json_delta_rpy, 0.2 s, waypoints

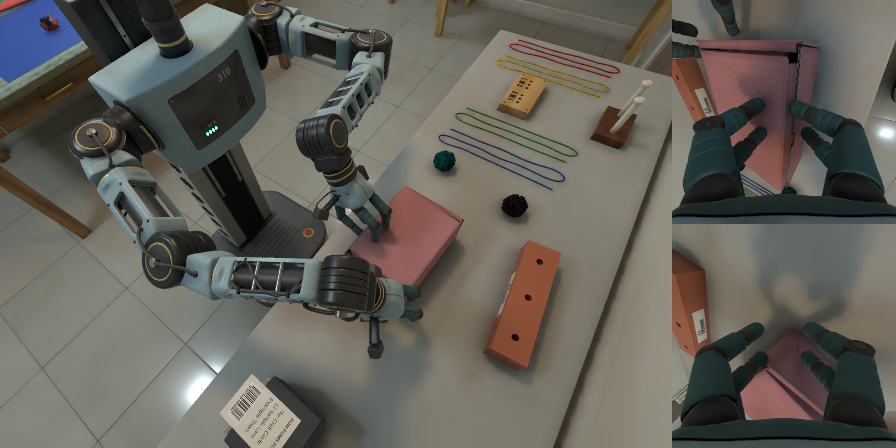R 667 -129 61, 26 33 -91, -78 -48 -40, 40, tips 19 -28 131, 19 28 131, -19 28 131, -19 -27 131. L 537 -26 93, 46 -3 -89, -89 4 -46, 24, tips 18 12 125, 19 -28 131, -19 -28 131, -19 28 132. Base. Camera 719 -317 688, -35 37 -86, 80 59 -7

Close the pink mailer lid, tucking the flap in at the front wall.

{"right": {"position": {"x": 1.1, "y": 0.0, "z": -0.8}, "rotation": {"roll": 0.0, "pitch": 0.1, "yaw": 0.0}, "thumb": {"thumb_x": 0.0, "thumb_y": -0.4, "thumb_z": -0.1}, "index": {"index_x": 0.0, "index_y": 0.3, "index_z": 0.5}, "middle": {"middle_x": 0.0, "middle_y": 0.5, "middle_z": 0.1}, "ring": {"ring_x": 0.0, "ring_y": -0.9, "ring_z": 0.0}}, "left": {"position": {"x": -0.3, "y": 0.8, "z": -18.3}, "rotation": {"roll": 0.5, "pitch": -0.5, "yaw": 0.0}, "grip": 0.39, "thumb": {"thumb_x": 0.0, "thumb_y": 24.0, "thumb_z": 6.0}, "index": {"index_x": 0.0, "index_y": 2.3, "index_z": -0.2}, "middle": {"middle_x": 0.0, "middle_y": 4.0, "middle_z": -0.5}, "ring": {"ring_x": 0.0, "ring_y": -0.7, "ring_z": -0.3}}, "base": {"forward": 0.0, "left": -0.1, "turn_left": 0.0}}
